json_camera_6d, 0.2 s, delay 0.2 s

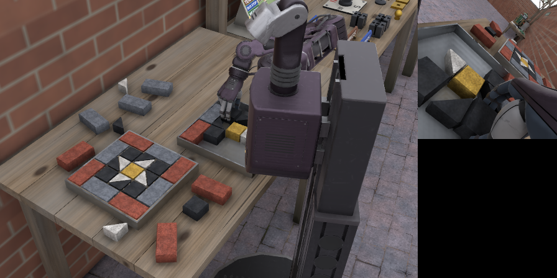R 74 -87 1570, 0 75 66, -57 54 -62, 45, tips 13 10 104, 20 68 105, 5 68 105, -9 36 47, -18 35 43. Base. Camera 1002, 0 -76 -65
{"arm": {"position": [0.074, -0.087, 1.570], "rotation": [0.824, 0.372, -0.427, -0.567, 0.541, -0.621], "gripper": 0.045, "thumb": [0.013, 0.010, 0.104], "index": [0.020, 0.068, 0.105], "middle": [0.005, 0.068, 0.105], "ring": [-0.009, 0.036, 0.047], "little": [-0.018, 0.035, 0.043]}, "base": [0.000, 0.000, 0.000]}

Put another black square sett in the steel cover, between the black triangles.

{"arm": {"position": [0.075, -0.080, 1.576], "rotation": [0.824, 0.374, -0.426, -0.567, 0.541, -0.621], "gripper": 0.031, "thumb": [0.014, 0.027, 0.102], "index": [0.020, 0.061, 0.104], "middle": [0.005, 0.060, 0.103], "ring": [-0.009, 0.036, 0.046], "little": [-0.018, 0.035, 0.043]}, "base": [0.000, 0.000, 0.000]}
